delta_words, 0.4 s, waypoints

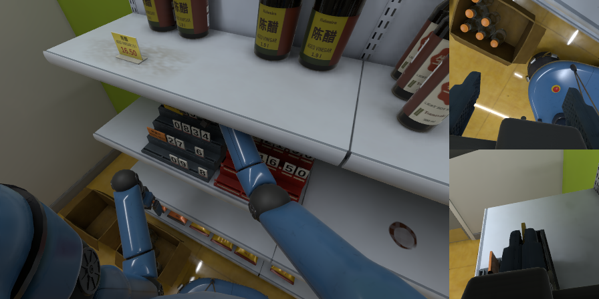R -190 438 590, -83 33 46, 48 -1 88, 4. L -306 771 319, 1 100 0, 99 -1 -15, 94. Base. Head 13 51. Camera 1556, 0 77 63, 100 0 0

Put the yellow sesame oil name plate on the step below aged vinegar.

R right 117 down 11 near 113 ccw 1 tipright 2 close 4 L right 0 B500500500
